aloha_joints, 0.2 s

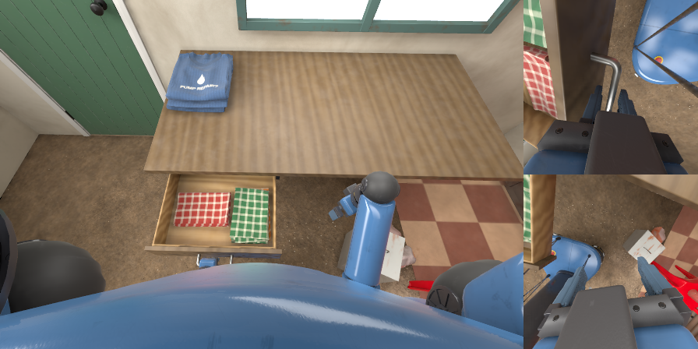R joints 9 -12 134 1 -114 -37, 356 -257 902, 14 -1 -99, 47 -88 7, 94. L joints -54 -45 114 -20 -58 -26, 189 177 711, 36 1 -93, -93 -1 -36, 31. Torso joints 688. Base. Camera 95 3 1595, 47 2 -88, 4 -100 0
[-0.945, -0.791, 1.985, -0.355, -1.008, -0.449, 0.33, 0.160, -0.216, 2.335, 0.015, -1.982, -0.653, 1.00, 0.688, 0.000, 0.000, 0.000]

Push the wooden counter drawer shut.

[-0.945, -0.791, 1.985, -0.355, -1.009, -0.449, 0.00, 0.160, -0.216, 2.335, 0.015, -1.982, -0.653, 1.00, 0.688, 0.000, 0.000, 0.000]
